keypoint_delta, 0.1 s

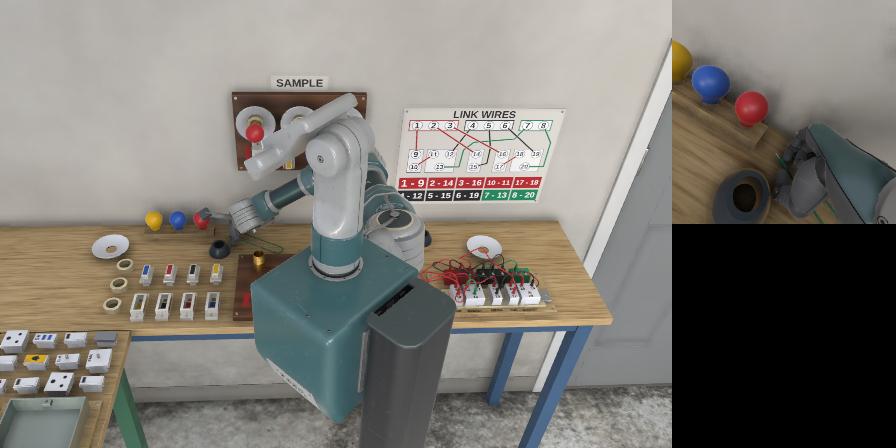R -250 1069 1255, -19 98 8, -11 -11 99, 4, tips 17 33 107, 18 61 108, 6 43 74, -10 40 66, -22 39 60. Base. Camera 1916, 2 63 78, 100 -3 0

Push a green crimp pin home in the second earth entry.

R500502498500500495499499504t500500500i500500499m500500500r500500500l500500500 B500500500
